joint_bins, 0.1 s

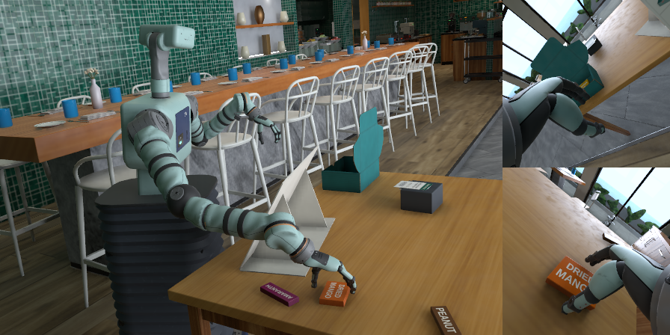R joints 34 51 -4 47 84 -55 6, 578 -550 30, 11 24 -97, 96 -27 4, 81, tips 12 -9 103, 18 85 106, 4 88 105. L joints -5 54 28 138 95 -100 42, 359 361 204, 8 -2 -100, -96 25 -8, 50, tips 12 -8 105, 18 -70 105, 4 -70 105. Torso joints 253. Base. Camera 566 -1644 642, -14 96 -26, 99 12 -10

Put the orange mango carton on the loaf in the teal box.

128 128 128 127 128 129 127 255 128 128 128 128 128 128 128 128 128 128 128 128 128 128 128 128 158 128 128 128 128 128 128 128 128 128 128 128 128 128
